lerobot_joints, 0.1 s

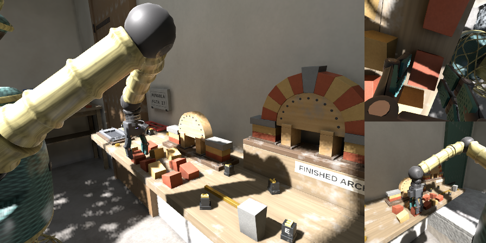R joints 125 21 63 123 -67 -63 -9, 531 58 893, 0 0 -100, -99 -13 0, 61. Torso joints 510. Camera 297 -892 1246, 43 87 -23, 89 -46 -7
{"j1.pos": 125.1, "j2.pos": 20.7, "j3.pos": 62.8, "j4.pos": 123.0, "j5.pos": -67.3, "j6.pos": -62.9, "j7.pos": -8.7, "grip.pos": 54, "t1.pos": 510.5}

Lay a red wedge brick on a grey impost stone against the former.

{"j1.pos": 124.4, "j2.pos": 20.1, "j3.pos": 61.4, "j4.pos": 123.3, "j5.pos": -68.9, "j6.pos": -61.2, "j7.pos": -7.9, "grip.pos": 54, "t1.pos": 510.6}
